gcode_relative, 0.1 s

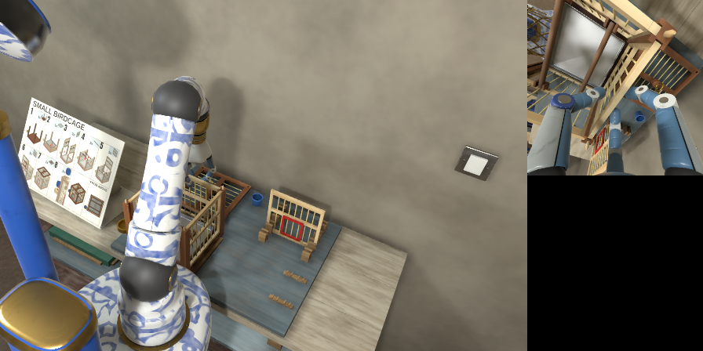R 497 176 214, -1 1 -100, 100 -1 -1, 33, tips 0 -24 147, 21 13 146, -21 12 147. Base. Camera -366 -392 1107, 71 29 -64, 44 -89 9

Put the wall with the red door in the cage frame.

G91 G1 X0.0 Y0.0 Z0.0 A0.0 B0.0 C0.0 S32.9
